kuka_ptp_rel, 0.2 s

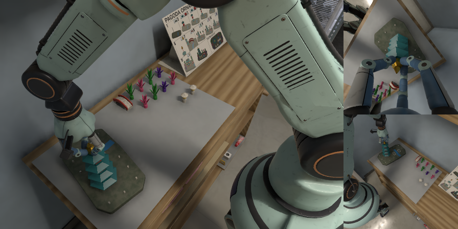R joints -27 33 98 -2 46 15, 465 241 985, 0 0 -100, 97 24 0, 12, tips 0 -21 146, 9 1 144, -3 11 143. Torso joints 322. Base. Camera 73 374 1516, 40 -52 -75, -79 -61 0

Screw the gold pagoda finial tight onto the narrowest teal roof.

PTP_REL {A1 0.18, A2 0.15, A3 -0.24, A4 0.15, A5 0.15, A6 13.94}
GRIP(4.0)
SET_thumb({thumb_x 0.0, thumb_y 1.0, thumb_z 0.2})
SET_index({index_x 0.2, index_y 3.0, index_z 0.7})
SET_middle({middle_x -3.1, middle_y -2.7, middle_z 0.6})
